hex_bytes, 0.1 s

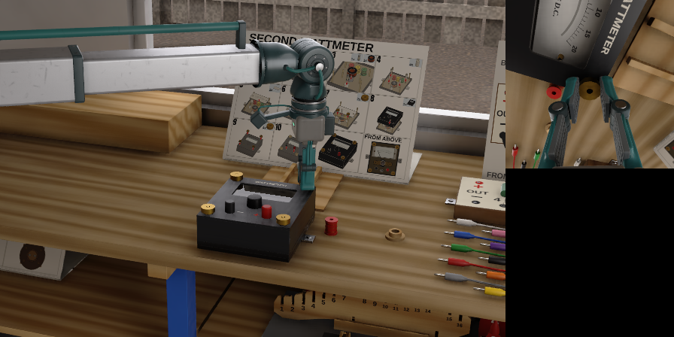R 104 615 1461, 0 100 0, -9 0 100, 22. Base. Camera 702, 0 38 93, 100 -1 0

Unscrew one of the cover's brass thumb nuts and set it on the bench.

800800800800800800DE5800800800
